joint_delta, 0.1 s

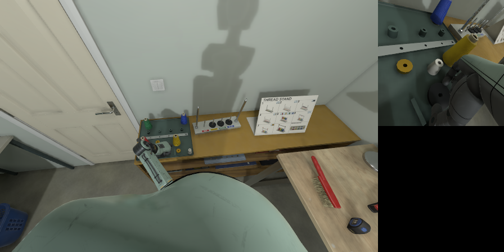R joints -64 7 95 -33 -102 86, 372 354 10, -7 5 -100, 87 -49 -8, 30, tips 21 22 135, 21 91 135, 8 53 83, -13 50 73. Torso joints 744. Base. Head 24 54. Camera 97 29 865, 54 24 -81, 41 -91 0

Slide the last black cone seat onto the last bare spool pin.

R501500501503498498497t500502499i500497499m500500500 B500500500
